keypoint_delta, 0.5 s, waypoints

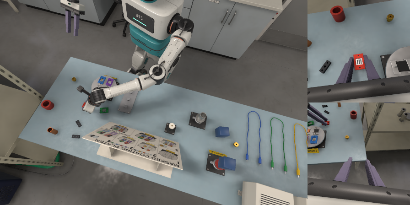R -467 719 774, -27 82 -50, -88 0 48, 44. L -373 893 366, -55 82 15, 27 0 96, 33. Base. Camera 910, 4 92 40, 100 -4 0

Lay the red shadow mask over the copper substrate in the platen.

R499499500 L500475500491500468509500532 B500500500
